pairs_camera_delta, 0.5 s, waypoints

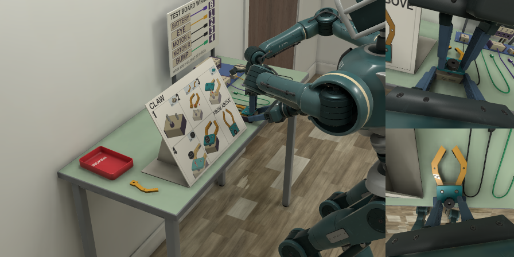R 232 -85 2000, 3 87 50, 27 -49 83, 35. L 241 -53 2012, -80 15 58, 47 -45 76, 63. Base. Camera 999, -3 -86 -50

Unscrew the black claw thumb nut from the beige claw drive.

R: position x=+0 y=+0 z=+0 rotation rx=+2.0 ry=+54.9 rz=+31.6 | L: rotation rx=+0.1 ry=+0.0 rz=+0.0 grip=-10 | base forward=+0 left=+0 turn_left=+0.0
